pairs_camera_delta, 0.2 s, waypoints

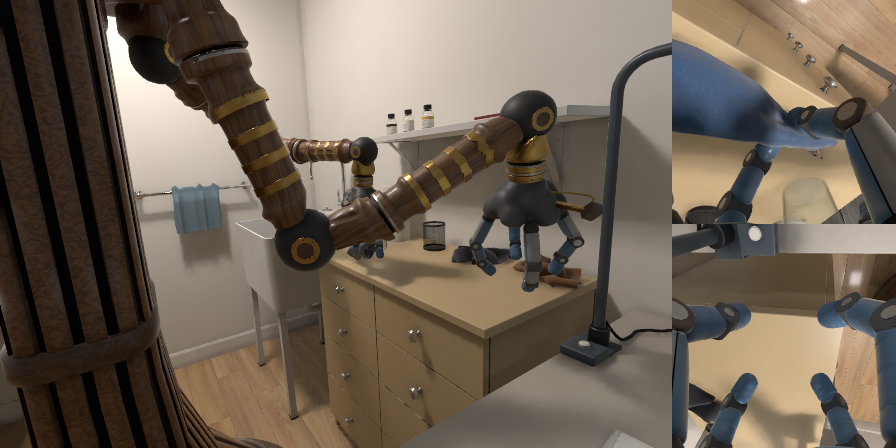R 360 82 656, 18 90 39, -95 6 32, 89, tips 0 -54 179, 54 0 179, 0 54 179, -54 0 179. L 80 57 1070, -1 95 30, -95 8 -29, 11, tips 0 17 177, 140 0 161, 0 -14 176, -140 0 161. Base. Camera 494, -7 -98 -18

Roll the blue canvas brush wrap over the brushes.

R: position x=+0 y=+0 z=+0 rotation rx=-0.3 ry=-0.4 rz=+0.2 thumb thumb_x=+0 thumb_y=+0 thumb_z=+0 index index_x=+0 index_y=+0 index_z=+0 middle middle_x=+0 middle_y=+0 middle_z=+0 ring ring_x=+0 ring_y=+0 ring_z=+0 | L: position x=-8 y=-1 z=+6 rotation rx=-0.3 ry=-3.9 rz=-0.7 grip=-11 thumb thumb_x=+0 thumb_y=-3 thumb_z=-2 index index_x=+0 index_y=+0 index_z=+0 middle middle_x=+0 middle_y=+4 middle_z=-2 ring ring_x=+1 ring_y=+0 ring_z=+0 | base forward=+1 left=+0 turn_left=+0.0
